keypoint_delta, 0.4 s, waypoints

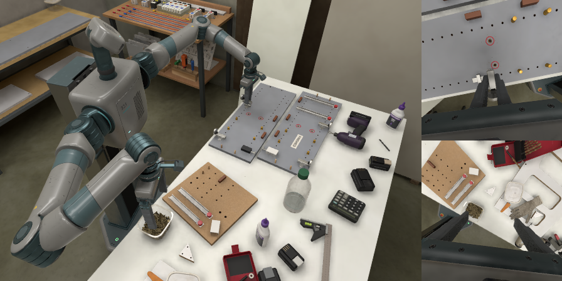R -180 806 509, 0 100 0, -13 -1 -99, 122. L 195 1075 1381, -1 100 -1, -58 -1 -82, 18. Base. Camera 1971, -1 71 70, 100 2 0

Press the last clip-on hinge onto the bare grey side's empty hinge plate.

R500500500501499500500500500 L508539551513500516490500488 B500500500
